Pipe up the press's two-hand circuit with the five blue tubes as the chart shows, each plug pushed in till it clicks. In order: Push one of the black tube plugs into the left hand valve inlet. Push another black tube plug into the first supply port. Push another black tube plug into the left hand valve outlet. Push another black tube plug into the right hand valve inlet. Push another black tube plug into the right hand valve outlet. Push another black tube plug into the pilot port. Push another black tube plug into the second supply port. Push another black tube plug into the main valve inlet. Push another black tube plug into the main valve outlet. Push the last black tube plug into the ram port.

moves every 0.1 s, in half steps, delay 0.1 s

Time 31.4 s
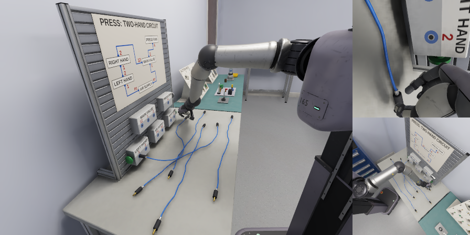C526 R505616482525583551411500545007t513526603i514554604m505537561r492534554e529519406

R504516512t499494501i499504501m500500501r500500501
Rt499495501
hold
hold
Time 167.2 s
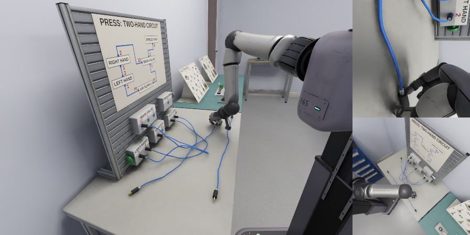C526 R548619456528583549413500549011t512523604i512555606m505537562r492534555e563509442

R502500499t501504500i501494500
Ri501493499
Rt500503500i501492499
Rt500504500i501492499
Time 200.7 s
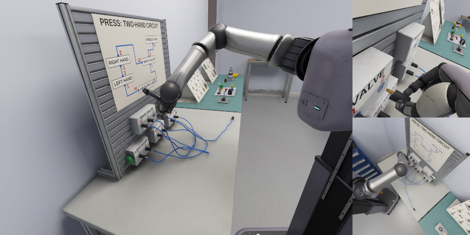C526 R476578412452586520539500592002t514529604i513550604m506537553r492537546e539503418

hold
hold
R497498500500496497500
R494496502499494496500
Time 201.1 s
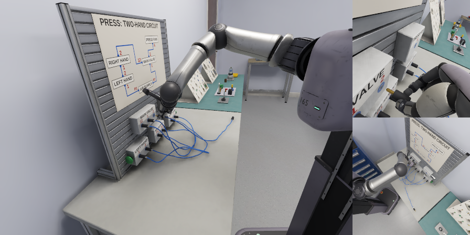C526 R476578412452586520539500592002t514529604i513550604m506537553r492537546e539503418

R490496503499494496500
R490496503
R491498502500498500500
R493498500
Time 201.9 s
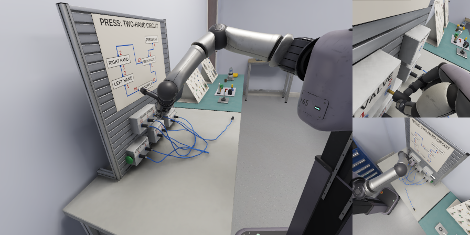C526 R473578413453587518536500593002t513529604i513550604m506537553r492537546e538503418

R497500500
R496500501
hold
R497500500t502512496i502489496
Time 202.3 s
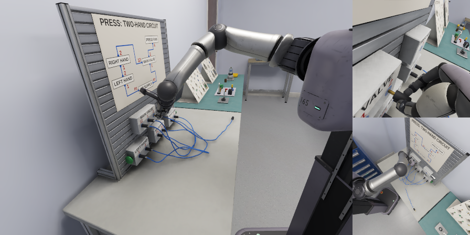C526 R473578414453587518536500593002t513530604i513551604m506537553r492537546e538503418

Rt502514495i502486495
Rt503516494i503484494
Rt503519492i503482492
Rt504521491i504480491
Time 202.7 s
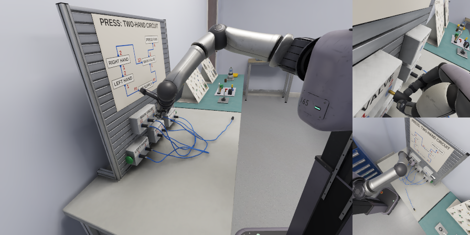C526 R473578414453587518536500593001t512530604i513550604m506537553r492537546e538503418

R496500498t504519492i504481492
R493500498t503517493i503483493
R492500499t503516494i503485494
Rt503515494
Rt503514495i502486495
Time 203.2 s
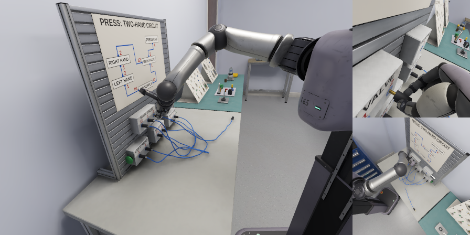C526 R472578414453587518536500593001t512530603i513550604m506537553r492537546e538504418

Rt504513495
Ri502487495
hold
Rt504512496
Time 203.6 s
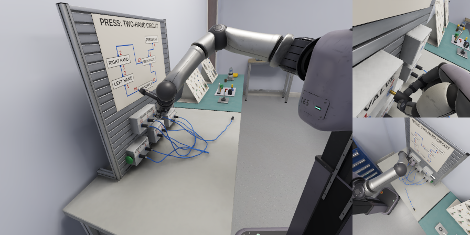C526 R472578414454587518536500593001t512531603i513551605m506537553r492537546e538504418

R494498499
R493498498
hold
R495498496
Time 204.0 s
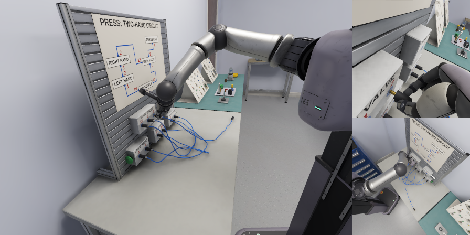C526 R472578414454587518536500593001t512530604i513550604m506537553r492537546e538504418

hold
hold
R496496498
R496496501
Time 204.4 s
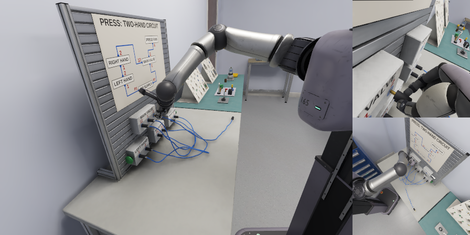C526 R472578413454587518536500593001t513530604i513550604m506537553r492537546e538504418

hold
R497500502
R498502501
R499502498
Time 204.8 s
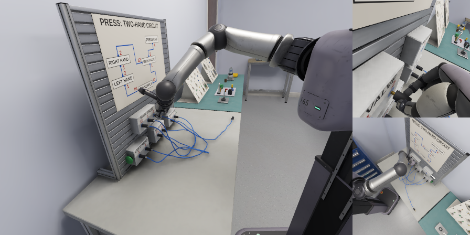C526 R472578414453587518536500593001t513530604i513550604m506537553r492537546e538503418

R498502497
R498502494
R498498494
hold
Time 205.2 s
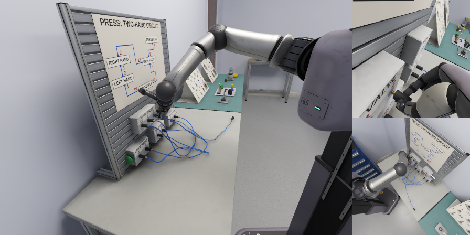C526 R472578414453587518536500593001t513530604i513550604m506537553r492537546e538504418

R499496498
hold
R500498500
hold
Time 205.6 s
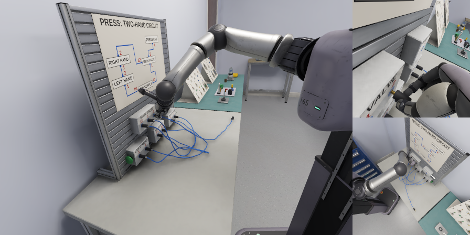C526 R472578413453587518536500593001t513530604i513550604m506537553r492537546e538503418

hold
R497500500
hold
R497500500
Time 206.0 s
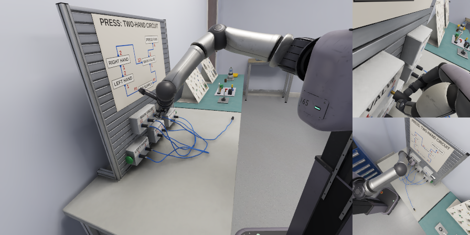C526 R472578414453587518536500593001t513530604i513550604m506537553r492537546e538503418

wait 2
Rt501507498i501494498
R502500499t501500500i500499500
R508500497501500502500t500499500i500501500e503506508
R518500494502502503500
R527502490503502508500
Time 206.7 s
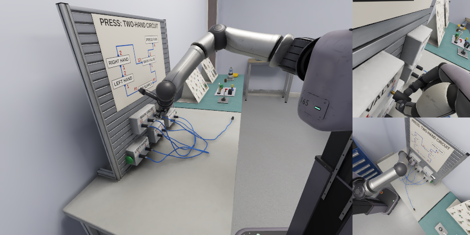C526 R472578414453586518536500593004t513528604i513551605m506537553r492537546e538504418

R533500488504502509500
R527500490503502508500
Rt500500499
Rt500498500m500500502r500499504
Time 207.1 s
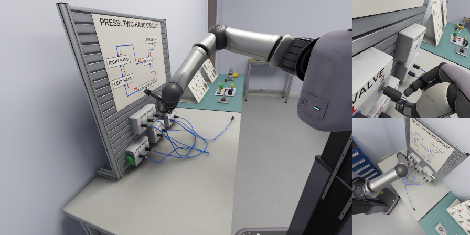C526 R476578412450584520537500593004t513528604i513552604m506537553r492537546e539503420

Ri500501501m500499506r500497505
Rt499497501m500499504r500499505
Ri499501501m500500506r500499505
Rm500500504r500499504
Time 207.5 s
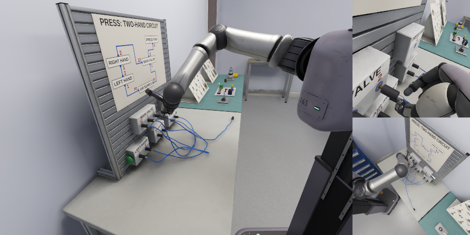C526 R477578412449584520537500593006t513526604i513553605m506536557r492535551e539503420

Rm500500504r500499503
hold
Rt500506500i501494500m500500502r500500501
hold
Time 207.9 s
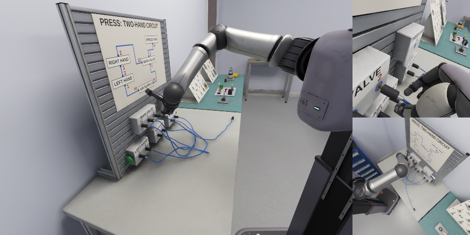C526 R477578412449584520537500593007t512525605i513553606m506536561r492534555e539503420

hold
Rt500503499i500496499
R499498498t500507498i501491497m500500499r500500499
R493496500t500502499i500497499m499500500r499500500
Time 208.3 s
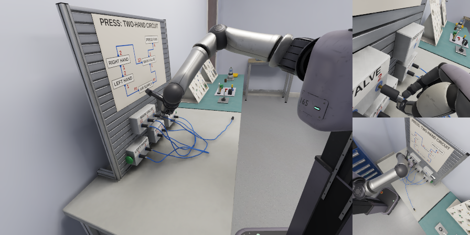C526 R477578412449584520537500593000t513531604i513547605m506536562r492534555e539503420

R485496504t501507498i501492497m500500499r500500499
R479498506t501513496i502487495m500500497r500500497
R475500506t502514495i502486494
R471500504m500500497
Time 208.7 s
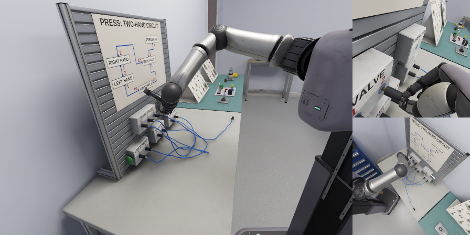C526 R475578413450584520537500593000t510535603i514544605m505536560r492534553e539504419

R468500504t504509497i502488495m500500497r500500498
Rt504506498i502490496r500500498
Rt504504499i501492497m500500497r500500498
Rt504503499i501493497r500500498
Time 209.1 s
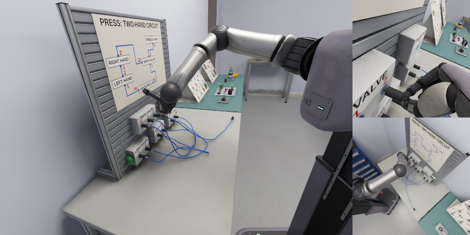C526 R474578413450584521538500593000t509536602i514545605m505536557r492534551e538505418

Rt504502500i501494498m500500497r500501498
Rt503500500i501496499m500501498
Rt502502499i501494498m500501499r500501499
Rr500501499
